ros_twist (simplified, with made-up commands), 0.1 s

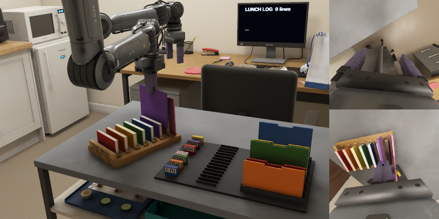R 314 49 1024, 0 0 -100, 96 27 0, 4. L 555 350 1048, 0 0 -100, 0 100 0, 94. Base. Camera -128 -1056 1410, 38 85 -36, 91 -42 -4

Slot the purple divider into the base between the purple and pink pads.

right_twist: {linear: {x: 0.004, y: -0.004, z: -0.078}, angular: {x: 0.00, y: 0.00, z: 0.00}}
right_gripper: {position: 0.000}
left_twist: {linear: {x: 0.000, y: 0.000, z: 0.000}, angular: {x: 0.00, y: 0.00, z: 0.00}}
left_gripper: {position: 0.094}
cmd_vel: {linear: {x: 0.000, y: 0.000}, angular: {z: 0.00}}
